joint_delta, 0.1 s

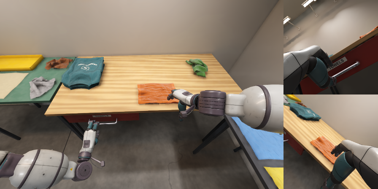R joints 94 68 -104 136 26 -57 73, 537 -189 957, 10 3 -99, 95 28 10, 119, tips 22 -12 152, 30 128 154, 6 128 155. L joints 62 57 -121 109 -65 -92 135, 507 297 760, 82 3 -57, -57 -4 -82, 43, tips 21 -26 153, 30 -88 154, 6 -91 154. Torso joints 525. Base. Head 0 49. Camera 159 0 1498, 66 0 -75, 0 -100 0

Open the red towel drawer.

R500500500500500500500499t500500500i500500500m500500500 L500501500502503501498495t500495499i500503499m500503499 B500500500
